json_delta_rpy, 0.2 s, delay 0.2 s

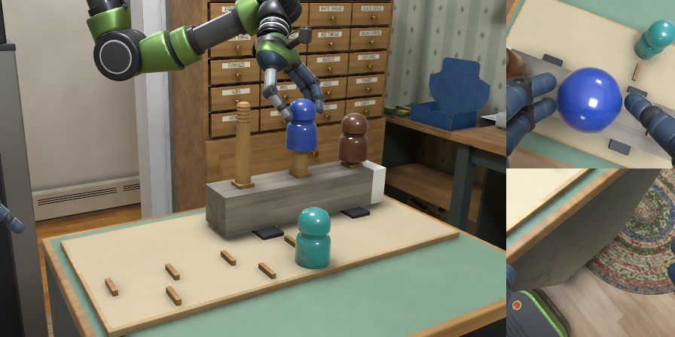R 515 -7 83, 39 43 -81, 80 -60 7, 126, tips 0 -75 146, 12 74 147, -12 74 147. L 491 537 218, 53 16 -84, 29 -96 0, 57, tips 0 38 145, 12 -36 147, -12 -36 146. Base. Camera 1310 -27 433, -83 47 -32, 49 87 2

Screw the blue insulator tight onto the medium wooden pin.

{"left": {"position": {"x": 1.3, "y": -0.1, "z": -0.4}, "rotation": {"roll": 0.1, "pitch": 0.4, "yaw": 24.5}, "grip": 0.46}}
